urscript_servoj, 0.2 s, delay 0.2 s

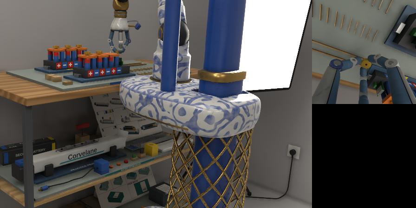R joints 29 24 16 102 -8 55 -92, 496 -129 964, 0 -1 -100, 13 99 -1, 22, tips 0 -16 145, 18 8 146, -19 9 146. Torso joints 519. Base. Camera -907 1133 1186, 65 -72 -24, -73 -68 5
servoj([0.5021, 0.4234, 0.2751, 1.7762, -0.1444, 0.9565, -1.6025])
rq_move(215)
set_thumb([0.000, -0.016, 0.145])
set_index([0.018, 0.008, 0.146])
set_middle([-0.019, 0.009, 0.146])
set_torso([0.519])
set_base([0.000, 0.000, 0.0000])

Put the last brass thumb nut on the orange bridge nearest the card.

servoj([0.5446, 0.2740, 0.4244, 1.9314, -0.1438, 0.9677, -2.0488])
rq_move(242)
set_thumb([0.000, -0.016, 0.144])
set_index([0.012, 0.007, 0.144])
set_middle([-0.013, 0.007, 0.144])
